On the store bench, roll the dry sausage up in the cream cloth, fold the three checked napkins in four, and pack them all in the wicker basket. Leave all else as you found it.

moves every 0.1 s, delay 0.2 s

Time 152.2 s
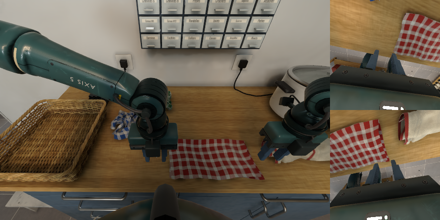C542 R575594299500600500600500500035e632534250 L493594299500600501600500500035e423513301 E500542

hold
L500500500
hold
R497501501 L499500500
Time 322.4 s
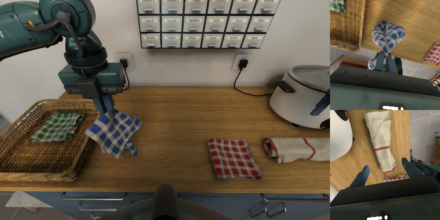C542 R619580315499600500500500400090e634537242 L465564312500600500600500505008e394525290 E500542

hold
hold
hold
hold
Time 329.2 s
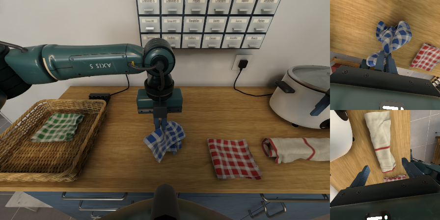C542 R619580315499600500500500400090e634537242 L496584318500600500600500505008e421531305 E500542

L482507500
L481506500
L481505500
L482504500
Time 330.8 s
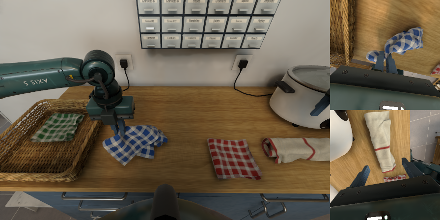C542 R620580315499600500500500400090e634537242 L465589318500600500600500505008e394535292 E500542

hold
hold
L502491502
L503482503
L504478504e504488502
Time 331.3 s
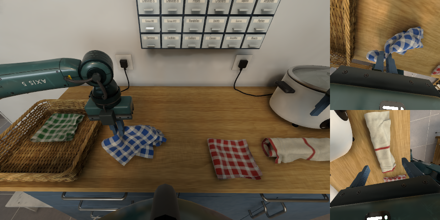C542 R619580315499600500500500400090e634537242 L465589318500600500600500505008e394535291 E500542

L504479504e505486502
L503480504
L502480503
L500481504
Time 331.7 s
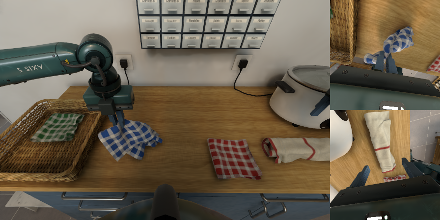C542 R620580315499600500500500400090e634537242 L466580319500600500600500505008e395530292 E500542

L498482504
L497483504
L497483504
L496485503
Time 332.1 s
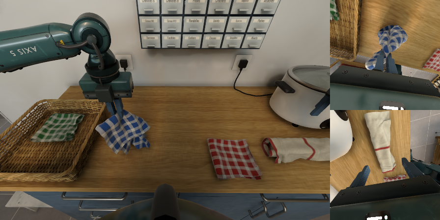C542 R619580315499600500500500400090e634537242 L466572321500600500600500505008e397527292 E500542

L494488503
L492492502
L491496501
L490499501
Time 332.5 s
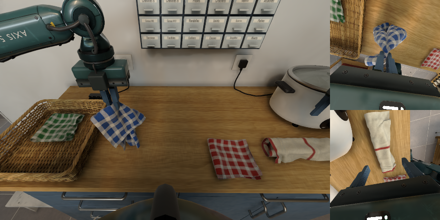C542 R619580315499600500500500400090e634537242 L464565322500600500600500505008e396524292 E500542

L489501500
L490504500
L492505500
L494508499
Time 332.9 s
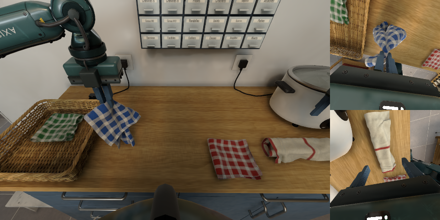C542 R619580315499600500500500400090e634537242 L460565323500600500600500505008e394525290 E500542

L496510500
L499512500
L502512500
L505511500
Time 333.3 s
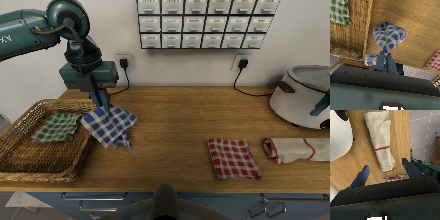C542 R619580315499600500500500400090e634537242 L457568323500600500600500505008e391527288 E500542

L507510500
L509510500
L510509500
L510508500
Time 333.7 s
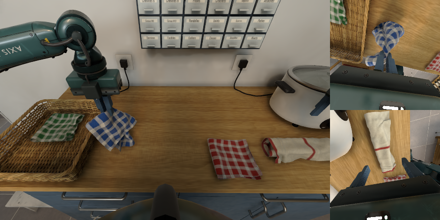C542 R620580315499600500500500400090e634537242 L459573323500600500600500505008e392529289 E500542

L510508500
L510508500e507498505
L511508500
L512508500
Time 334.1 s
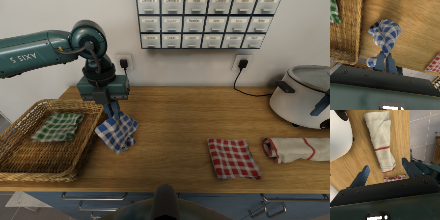C542 R619580315499600500500500400090e634537242 L464577323500600500600500505008e396530292 E500542

L514508501
L515508501
L515508500
L515507500
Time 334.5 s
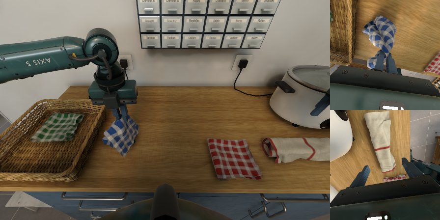C542 R620580315499600500500500400090e634537242 L469580323500600500600500505008e399530295 E500542

L515507500
L515507500
L516507500
L516506500
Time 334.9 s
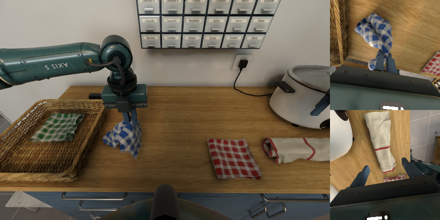C542 R619580315499600500500500400090e634537242 L477584323500600500600500505008e405532299 E500542

L516505500
L517504500
L517503501
L517503501
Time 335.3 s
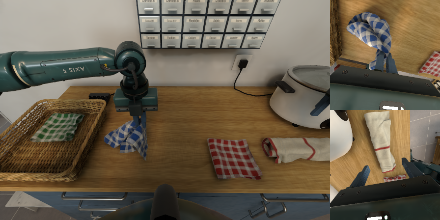C542 R619580315499600500500500400090e634537242 L483586322500600500600500505008e410533301 E500542

L517503500
L517503500
L518503500
L518502500
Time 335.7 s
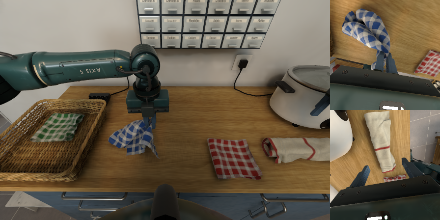C542 R619580315500600500500500400090e634537242 L490588323500600500600500505008e417533304 E500542

L518501500
L519500501
L520500501
L520500500
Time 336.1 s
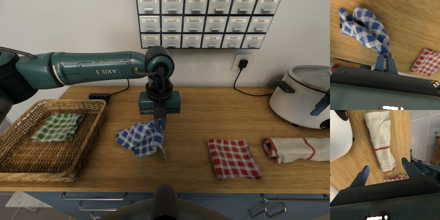C542 R619580315500600500500500400090e634537242 L499589322500600499600500505008e426534307 E500542

L520500500
L520500501
L518500501
L511500500
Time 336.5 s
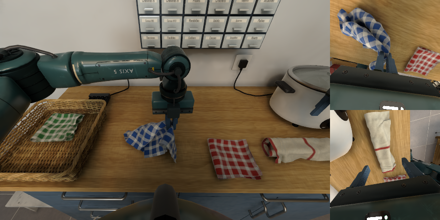C542 R619580315500600500500500400090e634537242 L507589322500600499600500505008e433534308 E500542

hold
hold
hold
hold
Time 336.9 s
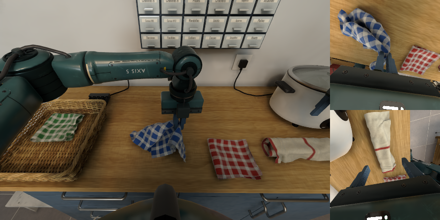C542 R619580315499600500500500400090e634537242 L512589323500600499600500505008e438534309 E500542

hold
hold
hold
hold
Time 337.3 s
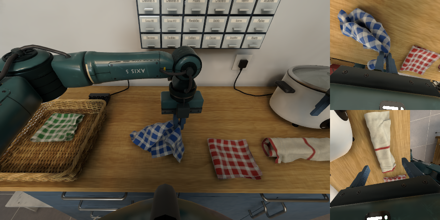C542 R619580315499600500500500400090e634537242 L512589323500600499600500505008e437534309 E500542

hold
hold
hold
hold
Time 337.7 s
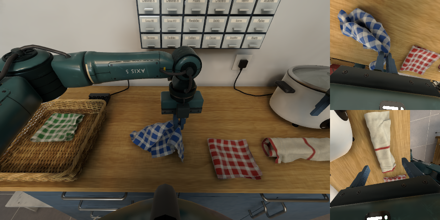C542 R619580315499600500500500400090e634537242 L512589322500600499600500505008e437534309 E500542

hold
hold
hold
hold
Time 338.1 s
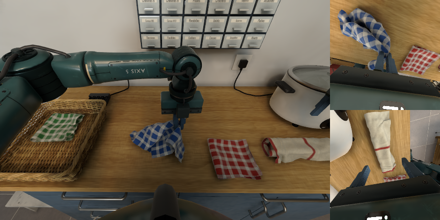C542 R619580315499600500500500400090e634537242 L512589323500600499600500505008e437534309 E500542

hold
hold
hold
L500500500501494498500
L499501501502487497500
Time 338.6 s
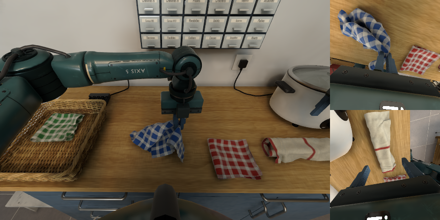C542 R619580315499600500500500400090e634537242 L512589323500600499600500505008e437534309 E500542

L499501501501485496500
L499501501501486495500
L499500501502486495500e491499499
L499500501502485495500
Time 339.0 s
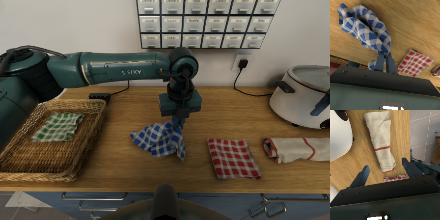C542 R619580315499600500500500400090e634537242 L512589323505600502597495522008e434534308 E500542

L499500501501485496500
L498501501501486496500
L498502501502486495500
L498503501502486495500
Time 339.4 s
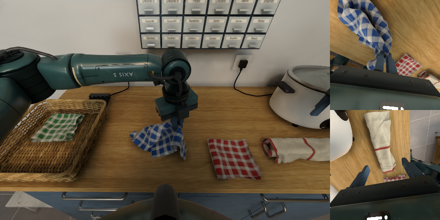C542 R619580315499600500500500400090e634537242 L511589323510599506589488543008e430535308 E500542

L497505502502489496500
L496508502503493496500
L495509503504495495500
L494510503504495495500
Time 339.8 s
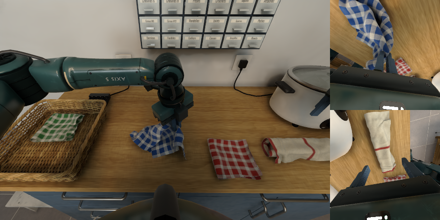C542 R620580315499600500500500400090e634537242 L511591324515598511580482557008e427536307 E500542

L494511503504495495500
L495511502503496496500
L495510502
L495510502500499500500
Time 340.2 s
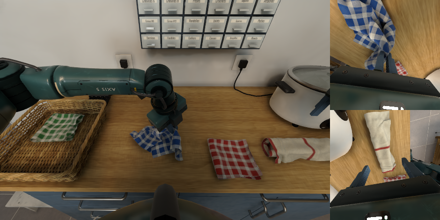C542 R620580315499600500500500400090e634537242 L508595325521596518573472562008e421539306 E500542

L495510502499499501500
L496510502499500501500
L496510502499500501500
L496510502499500501500
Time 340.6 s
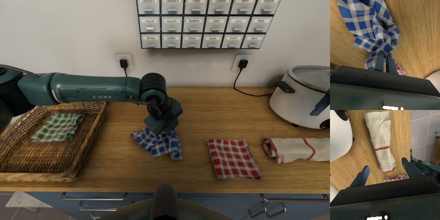C542 R620580315499600500500500400090e634537242 L506600326521596519571471564008e419542305 E500542

L496509502499500502500
L496509502499500502500
hold
L499502500
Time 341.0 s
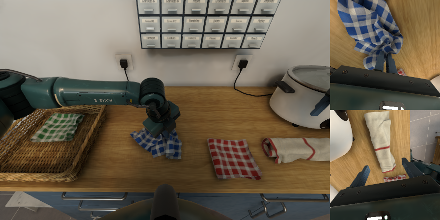C542 R620580315499600500500500400090e634537242 L504604327520596518572473565008e419543305 E500542

hold
L500500500
hold
L500500500499500500504
L500500500
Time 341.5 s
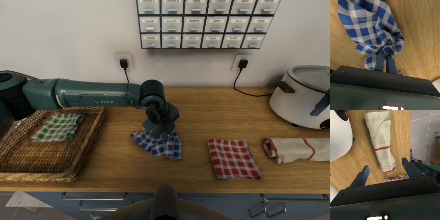C542 R619580315499600500500500400090e634537242 L504605327519597517572474565008e418544305 E500542

L500500500499500501505
hold
L500500500499500501508
L500501500499500501500
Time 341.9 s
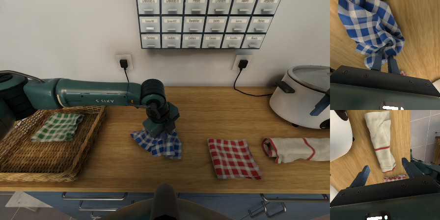C542 R620580315499600500500500400090e634537242 L504605327518597516572476565016e419544305 E500542

L500501501499500502508
L500499501499500502500
L499496500499501501500
L499492499498502502500
